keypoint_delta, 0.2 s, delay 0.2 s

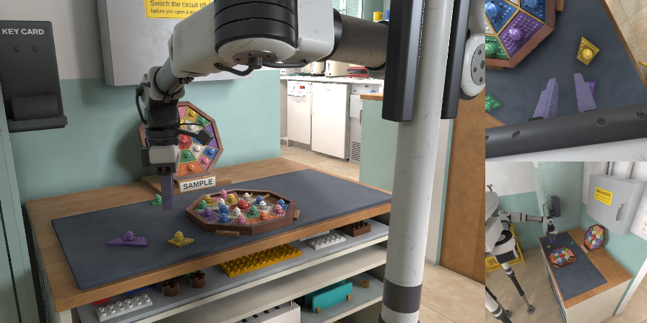R -158 280 804, 1 100 0, 9 0 -100, 25. Base. Camera 365, -1 24 97, 100 3 0

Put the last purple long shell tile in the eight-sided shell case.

R431508466497499500499499500 B500500500
